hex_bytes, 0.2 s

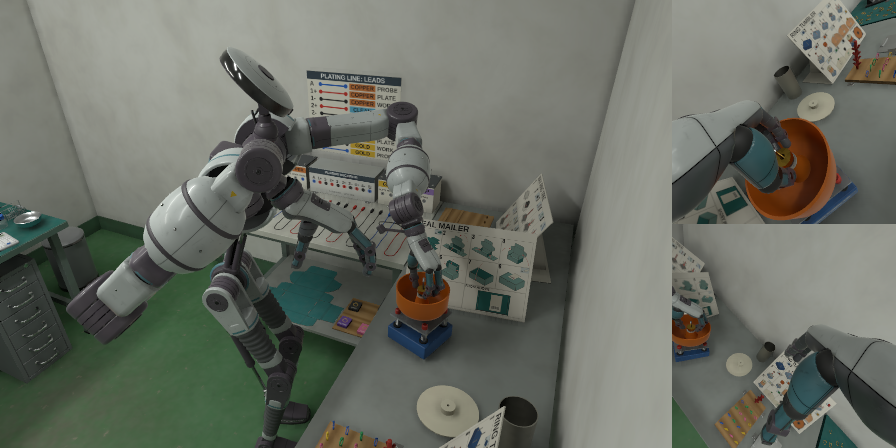R -27 552 790, 1 100 0, 99 -1 -10, 119, tips 21 -14 152, 30 130 154, 6 130 155. L 235 920 1166, -1 100 0, -57 0 82, 35, tips 22 -30 153, 34 -85 154, 9 -85 154. Base. Camera 1127, -2 51 86, 100 3 0

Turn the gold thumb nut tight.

8008008008008008000008008008008008008008008008008067FA8017FB8063CCB40800800800800800800800800800800800800
